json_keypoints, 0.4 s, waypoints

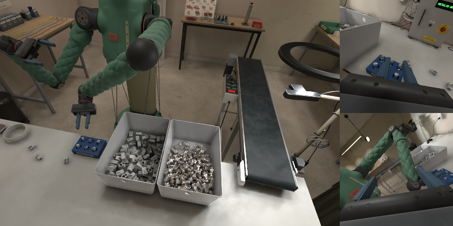R 526 -213 390, -1 100 -7, 92 -2 -39, 110. L 705 2 122, 89 32 -33, 34 -94 0, 32. Base. Camera 1195 532 822, -70 -13 -70, -22 97 5
{"right": {"points": [527.3, -332.4, 398.6, 466.3, -211.5, 415.3, 586.2, -213.9, 365.1]}, "left": {"points": [598.1, -35.9, 160.9, 713.7, -22.2, 121.6, 696.0, 27.1, 121.7]}, "base": [0.0, 0.0, 0.000]}

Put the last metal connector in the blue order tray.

{"right": {"points": [527.6, -332.5, 399.1, 466.6, -211.6, 415.6, 586.6, -214.1, 365.6]}, "left": {"points": [595.8, -8.4, 235.3, 696.1, -8.7, 164.5, 682.9, 41.9, 164.8]}}
